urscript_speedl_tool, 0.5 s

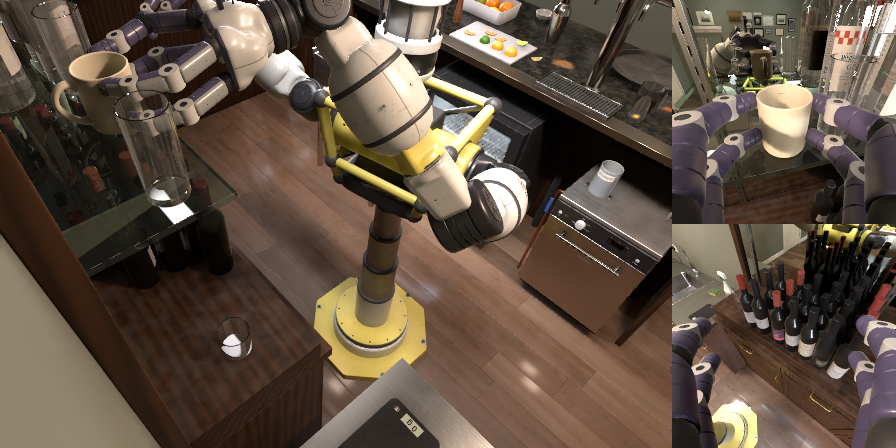R -375 624 1242, -17 50 -85, -98 2 21, 202, tips 29 -117 235, 29 116 235, -29 116 235, -29 -116 235. L -308 403 628, -87 17 -46, -46 0 89, 73, tips 29 50 234, 29 -48 234, -29 -45 234, -29 46 234. Camera 1059, 2 75 67, 100 -3 0

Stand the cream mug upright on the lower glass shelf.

speedl(in_tool([0.000, 0.000, 0.000, 0.00, 0.00, 0.00]), a=5) # right
rq_move(0) # right
set_thumb([0.000, 0.000, 0.000]) # right
set_index([0.000, 0.000, 0.000]) # right
set_middle([0.000, 0.000, 0.000]) # right
set_ring([0.000, 0.000, 0.000]) # right
speedl(in_tool([-0.002, 0.001, -0.004, 0.00, -0.02, 0.01]), a=5) # left
rq_move(152) # left
set_thumb([0.000, 0.029, 0.004]) # left
set_index([0.000, -0.040, 0.006]) # left
set_middle([0.000, -0.038, 0.007]) # left
set_ring([0.000, 0.041, 0.007]) # left
